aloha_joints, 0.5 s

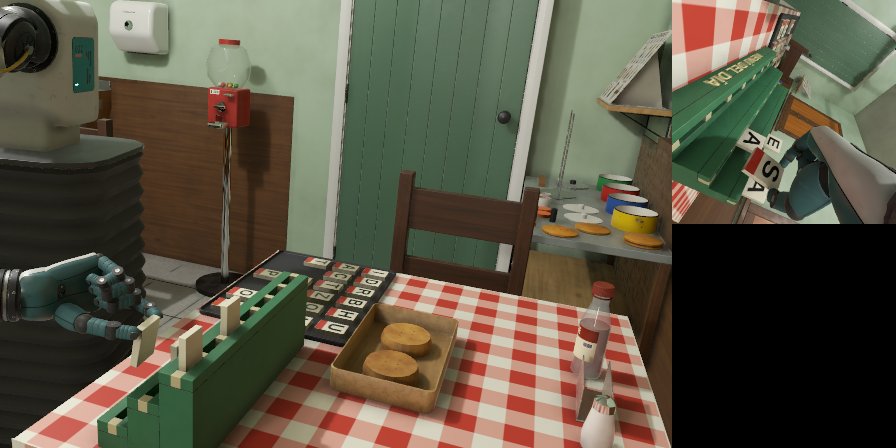R joints -14 60 61 -5 56 -23, 448 -583 166, 97 -19 -15, 20 98 6, 20, tips 15 21 125, 15 67 126, 6 45 62, -10 42 56, -22 41 51. Torso joints 340. Base. Camera 722 -1199 498, -8 95 -29, 99 10 7
[-0.240, 1.055, 1.068, -0.082, 0.986, -0.400, 0.20, 0.015, 0.021, 0.125, 0.015, 0.067, 0.126, 0.006, 0.045, 0.062, -0.010, 0.042, 0.056, -0.022, 0.041, 0.051, 0.340, 0.000, 0.000, 0.000]

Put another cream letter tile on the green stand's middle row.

[-0.001, 0.937, 0.846, -0.323, 1.082, -0.334, 0.05, 0.016, 0.041, 0.120, 0.017, 0.050, 0.121, 0.006, 0.045, 0.062, -0.011, 0.042, 0.057, -0.021, 0.041, 0.052, 0.340, 0.000, 0.000, 0.000]
